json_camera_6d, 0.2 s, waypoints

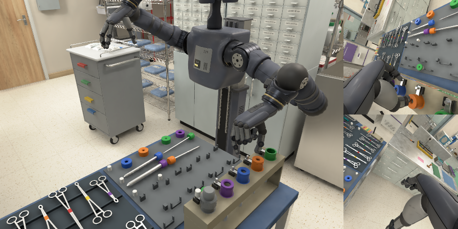R -196 -273 959, 3 89 46, -83 28 -49, 96, tips 15 -12 123, 21 106 124, 4 106 125, -13 107 122, -28 104 102. L 209 96 692, 3 98 21, 100 -4 1, 24, tips 15 -20 124, 15 -74 125, 7 -44 68, -10 -41 59, -22 -41 54. Base. Camera 590, -3 -89 -46
{"right": {"position": [-0.196, -0.273, 0.959], "rotation": [0.564, 0.368, -0.739, -0.825, 0.282, -0.489], "gripper": 0.096, "thumb": [0.015, -0.012, 0.123], "index": [0.021, 0.106, 0.124], "middle": [0.004, 0.106, 0.125], "ring": [-0.013, 0.107, 0.122], "little": [-0.028, 0.104, 0.102]}, "left": {"position": [0.209, 0.096, 0.692], "rotation": [-0.020, -0.212, 0.977, 0.999, -0.038, 0.012], "gripper": 0.024, "thumb": [0.015, -0.020, 0.124], "index": [0.015, -0.074, 0.125], "middle": [0.007, -0.044, 0.068], "ring": [-0.010, -0.041, 0.059], "little": [-0.022, -0.041, 0.054]}, "base": [0.000, 0.000, 0.000]}

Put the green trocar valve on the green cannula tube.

{"right": {"position": [-0.197, -0.273, 0.959], "rotation": [0.564, 0.367, -0.740, -0.825, 0.283, -0.489], "gripper": 0.096, "thumb": [0.015, -0.012, 0.123], "index": [0.021, 0.106, 0.124], "middle": [0.004, 0.106, 0.125], "ring": [-0.013, 0.107, 0.122], "little": [-0.028, 0.104, 0.102]}, "left": {"position": [0.161, 0.106, 0.710], "rotation": [-0.020, -0.211, 0.977, 0.999, -0.035, 0.013], "gripper": 0.024, "thumb": [0.015, -0.020, 0.124], "index": [0.015, -0.074, 0.125], "middle": [0.006, -0.043, 0.073], "ring": [-0.010, -0.040, 0.064], "little": [-0.021, -0.039, 0.057]}, "base": [0.000, 0.000, 0.000]}
